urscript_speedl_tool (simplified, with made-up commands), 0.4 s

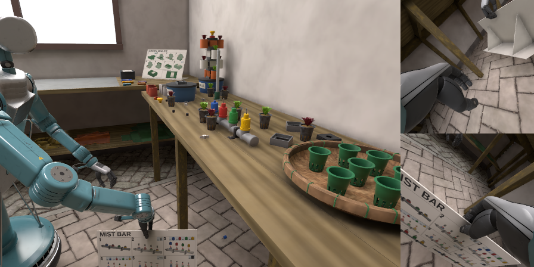R -211 715 765, 0 100 -8, 3 8 100, 0, tips 14 39 124, 23 51 125, 6 52 125. L -509 723 1141, 17 99 -3, -98 17 12, 33, tips 15 -23 124, 24 -71 126, 6 -71 126. Base. Camera 1078, 0 34 94, 100 -1 0

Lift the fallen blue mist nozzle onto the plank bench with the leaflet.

right: speedl(in_tool([-0.007, 0.015, 0.003, -0.07, 0.02, 0.20]), a=5)
right: rq_move(255)
right: set_thumb([0.000, 0.000, 0.000])
right: set_index([0.000, 0.000, 0.000])
right: set_middle([0.000, 0.000, 0.000])
left: speedl(in_tool([0.000, 0.000, 0.000, 0.00, 0.00, 0.00]), a=5)
left: rq_move(165)
left: set_thumb([0.000, 0.000, 0.000])
left: set_index([0.000, 0.000, 0.000])
left: set_middle([0.000, 0.000, 0.000])
set_base([0.000, 0.000, 0.000])
